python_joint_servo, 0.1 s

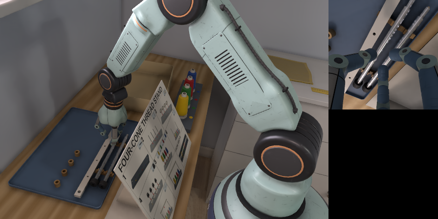R joints 19 38 107 7 26 152, 464 -159 87, 7 0 -100, -100 -5 -7, 22, tips 0 -19 147, 16 9 146, -16 9 146. Torso joints 305. Base. Camera 185 462 751, 13 -78 -61, -96 -24 10
arm.servo_j([0.331, 0.662, 1.868, 0.121, 0.459, 2.661])
arm.gripper.move(0.022)
arm.move_thumb(0.000, -0.019, 0.147)
arm.move_index(0.016, 0.009, 0.146)
arm.move_middle(-0.016, 0.009, 0.146)
torso.move(0.305)
base.move(0.000, 0.000, 0.000)

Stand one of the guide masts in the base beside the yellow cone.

arm.servo_j([0.321, 0.675, 1.880, 0.138, 0.437, 2.676])
arm.move_thumb(0.000, -0.020, 0.147)
arm.move_index(0.017, 0.010, 0.147)
arm.move_middle(-0.017, 0.009, 0.146)
